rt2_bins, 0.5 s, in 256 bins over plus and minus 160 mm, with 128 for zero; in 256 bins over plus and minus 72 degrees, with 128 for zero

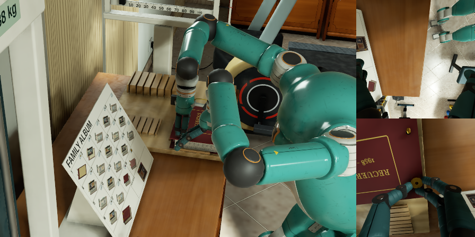R 430 -159 73, 0 0 -100, 36 93 0, 10, tips 0 -14 144, 12 19 146, -12 6 143. L 381 69 149, 1 -1 -100, -96 29 -1, 126, tips 0 100 127, 12 -101 130, -12 -100 130. Base. Camera 691 1389 1104, -13 -84 -53, -99 12 5

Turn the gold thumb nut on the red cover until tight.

0 126 128 128 127 128 33 255 128 128 128 128 128 128 128 129 129 128 128 128 128 128 128 0 128 128 128 128 128 128 128 128 128 128 128 128
